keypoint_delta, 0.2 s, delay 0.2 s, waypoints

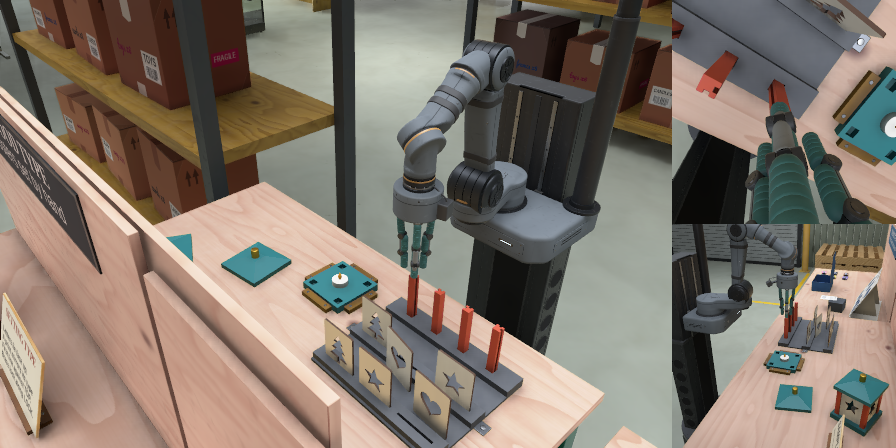R 150 753 994, 0 100 1, -90 0 -43, 32. Base. Camera 914, -1 54 84, 100 3 0

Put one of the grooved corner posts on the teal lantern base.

R500507500500500499500500499 B500500500
